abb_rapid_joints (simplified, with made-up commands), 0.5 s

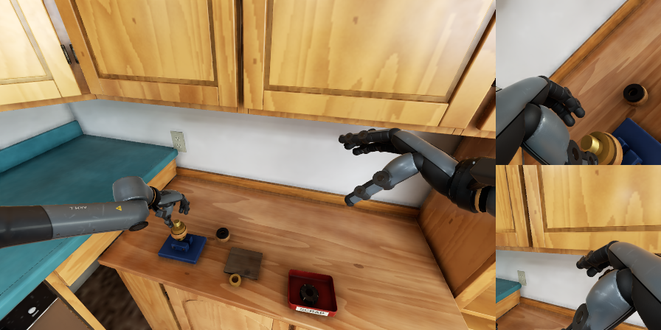R joints 31 59 -2 128 -108 56 -124, 478 -46 514, 19 75 -64, 92 9 38, 96, tips 17 -13 122, 29 106 123, 6 107 125, -18 107 121. L joints 23 95 -53 112 54 -25 42, 547 418 167, 3 1 -100, -99 13 -3, 48, tips 17 -14 124, 26 -79 125, 6 -77 125, -13 -41 61. Torso joints 690. Base. Camera 134 27 722, 79 26 -55, 31 -95 0
T_ROB_R: MoveAbsJ [31.1,58.9,-1.9,128.1,-107.6,56.0,-123.8], v10, fine, tool0;
T_ROB_R: g_MoveTo 96.0;
T_ROB_R: Set_thumb [16.8,-12.7,121.9];
T_ROB_R: Set_index [29.1,106.0,123.5];
T_ROB_R: Set_middle [5.6,107.0,124.6];
T_ROB_R: Set_ring [-18.0,106.8,121.1];
T_ROB_L: MoveAbsJ [22.8,95.1,-52.5,111.7,54.1,-25.2,42.3], v10, fine, tool0;
T_ROB_L: g_MoveTo 48.1;
T_ROB_L: Set_thumb [16.5,-13.6,123.8];
T_ROB_L: Set_index [26.5,-79.1,124.9];
T_ROB_L: Set_middle [5.6,-77.2,124.9];
T_ROB_L: Set_ring [-13.3,-41.3,60.9];
Set_torso [689.9];
Set_base [0.0,0.0,0.0];

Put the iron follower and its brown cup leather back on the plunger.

T_ROB_R: MoveAbsJ [31.0,58.9,-1.8,128.2,-107.6,56.0,-123.8], v10, fine, tool0;
T_ROB_L: MoveAbsJ [14.3,71.0,-45.3,104.5,13.4,-30.2,61.3], v300, fine, tool0;
T_ROB_L: g_MoveTo 66.0;
T_ROB_L: Set_thumb [16.5,-5.6,123.8];
T_ROB_L: Set_index [27.4,-88.5,124.9];
T_ROB_L: Set_middle [5.6,-87.6,124.8];
T_ROB_L: Set_ring [-13.3,-40.3,65.8];
